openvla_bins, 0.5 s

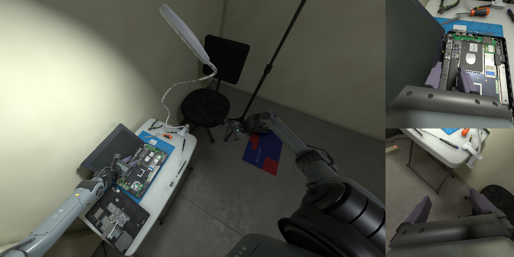R 216 43 877, -70 34 62, -32 -94 16, 94. L -381 203 811, 23 -18 96, 89 44 -13, 40. Base. Camera 855, 0 -52 -86

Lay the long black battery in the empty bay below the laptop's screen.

128 128 128 128 128 128 255 126 135 140 129 128 128 81 128 128 128
